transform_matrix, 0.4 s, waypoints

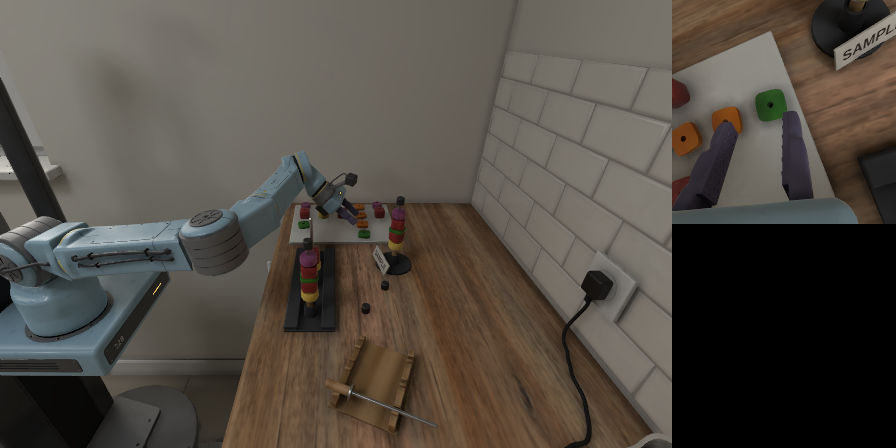R 713 215 69, 73 -12 -67, -17 -99 0, 40. Camera 669 -560 503, 0 87 -50, 100 0 1
matrix: 0.659 -0.166 0.734 0.713 -0.110 -0.986 -0.124 0.215 0.744 0.001 -0.668 0.069; gripper: 0.040

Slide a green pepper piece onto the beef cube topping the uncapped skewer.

matrix: 0.659 -0.160 0.735 0.740 -0.107 -0.987 -0.120 0.210 0.744 0.001 -0.668 0.049
